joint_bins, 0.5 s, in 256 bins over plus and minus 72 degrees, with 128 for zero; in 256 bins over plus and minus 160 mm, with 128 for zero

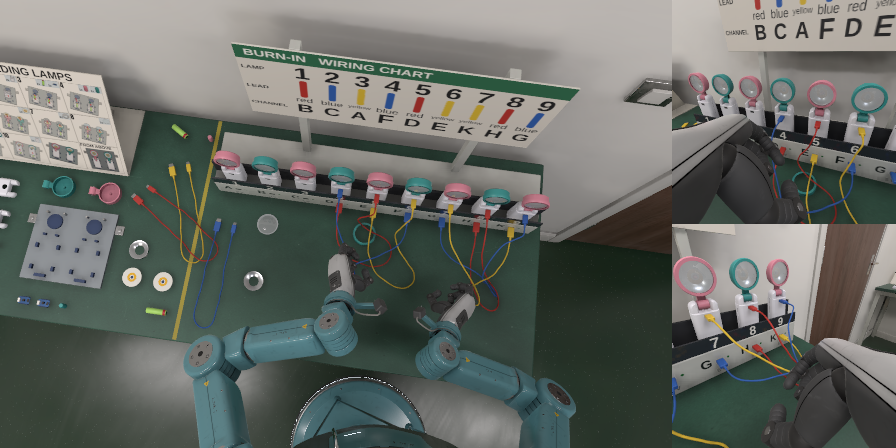R joints 32 29 -56 129 -16 -113 130, 458 -173 99, 58 22 -79, 35 -94 0, 12, tips 17 28 107, 17 66 108, 6 44 74. L joints 56 23 -62 123 12 -94 113, 504 22 180, 31 -53 -79, -86 -50 0, 12, tips 17 -28 106, 17 -66 108, 6 -43 74. Torso joints 299. Base. Camera 301 90 1357, 24 -1 -97, -1 -100 1

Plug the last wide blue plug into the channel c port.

128 128 128 128 128 128 128 31 128 128 128 128 128 128 128 128 128 128 128 128 128 128 128 128 33 128 128 128 128 128 128 128 128 128 128 146 232 132
